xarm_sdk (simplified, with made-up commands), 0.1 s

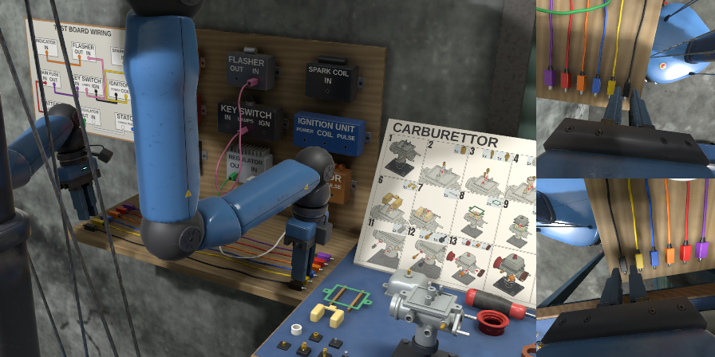R 381 -298 42, 1 7 -100, 100 0 1, 17. L 381 255 41, 0 -22 -97, -100 0 0, 17. Base. Camera -676 -776 677, 83 44 -36, 47 -88 2
right.set_servo_cartesian([380.9, -298.3, 41.6, 179.5, -4.2, 90.0])
right.set_gripper_position(153)
left.set_servo_cartesian([381.3, 254.9, 41.3, -179.9, -12.9, -90.3])
left.set_gripper_position(153)
base.move(0.0, 0.0, 0.0)

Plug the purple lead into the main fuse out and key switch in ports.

right.set_servo_cartesian([393.1, -296.4, 64.4, 180.0, -0.2, 90.0])
left.set_servo_cartesian([393.4, 252.9, 64.2, -179.9, -7.9, -90.3])
